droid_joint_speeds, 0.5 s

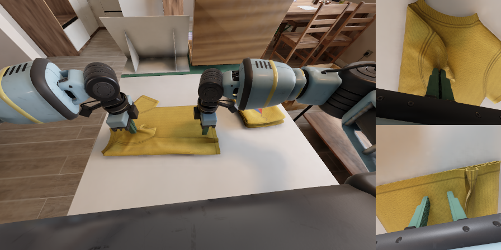R joints 119 29 -98 102 86 -82 -15, 491 -102 815, 0 0 -100, -100 2 0, 36. L joints 121 41 -94 109 88 -86 -23, 486 173 850, 0 0 -100, 100 -2 0, 2. Torso joints 353. Base. Head -6 54. Camera 205 -7 1244, 58 -6 -81, -10 -100 0

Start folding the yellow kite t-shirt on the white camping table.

[-0.01, 0.00, 0.00, 0.00, 0.00, 0.01, 0.00, 0.67, 0.04, 0.02, -0.01, 0.04, 0.03, 0.00, 0.02, 1.00, 0.003, 0.000, 0.000, 0.000, 0.00, 0.00]
